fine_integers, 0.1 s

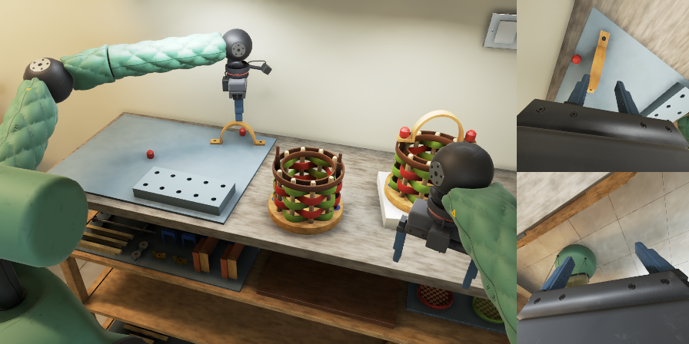R 525 -486 138, 0 0 -100, 0 -100 0, 110. L 876 165 124, 0 0 -100, -86 -51 0, 46. Camera -93 -517 718, 70 44 -57, 53 -85 -1
52453,-48596,13820,31412,-7,-39,11000,87566,16538,12414,27267,-15551,42,4619

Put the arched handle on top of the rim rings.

52454,-48602,13827,31420,-5,-46,11000,88340,18103,10769,26994,-16192,9,4619
